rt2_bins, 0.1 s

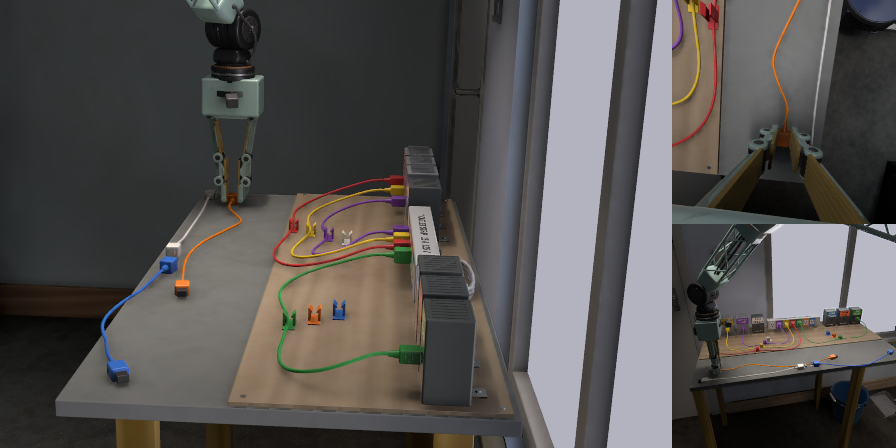R 513 856 833, 0 0 -100, -100 2 0, 21. Base. Camera 820 -1160 1330, -4 96 -27, 100 5 3

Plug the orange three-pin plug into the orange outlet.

0 134 123 138 127 129 123 255 128 128 128
